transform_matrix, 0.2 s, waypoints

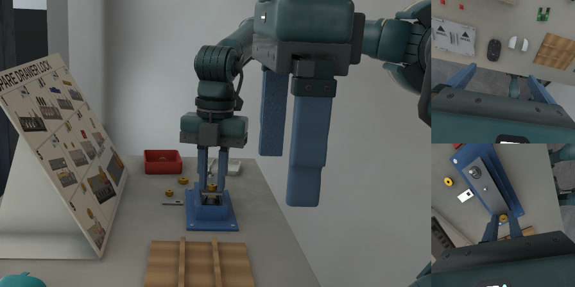R 456 -136 70, -1 1 -100, -96 28 1, 22. L 438 342 253, 0 0 -100, 0 -100 0, 110. Base. Camera 521 709 360, -8 -97 -25, -100 7 5
right matrix: -0.280 -0.960 -0.005 0.456 -0.960 0.280 0.010 -0.136 -0.009 0.008 -1.000 0.070; gripper: 0.022
left matrix: 1.000 0.000 0.000 0.438 0.000 -1.000 0.000 0.342 0.000 0.000 -1.000 0.253; gripper: 0.110
base: 0.000 0.000 0.000

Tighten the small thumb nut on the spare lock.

right matrix: 0.195 -0.981 -0.009 0.456 -0.981 -0.195 0.007 -0.136 -0.009 0.008 -1.000 0.070
